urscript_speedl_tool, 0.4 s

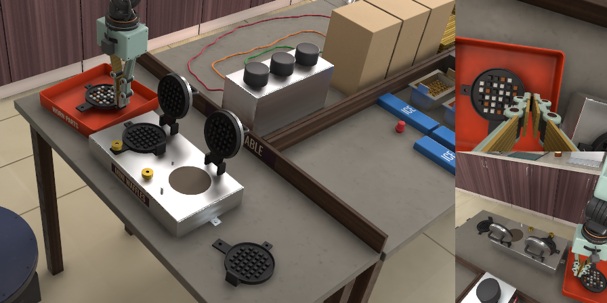R -197 1044 1475, -1 100 0, 76 0 -65, 4. Base. Camera 1045, 7 63 77, 99 -10 0

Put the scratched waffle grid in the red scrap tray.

speedl(in_tool([-0.002, 0.000, 0.044, -0.01, 0.01, 0.00]), a=5)
rq_move(233)
set_base([0.000, 0.000, 0.000])
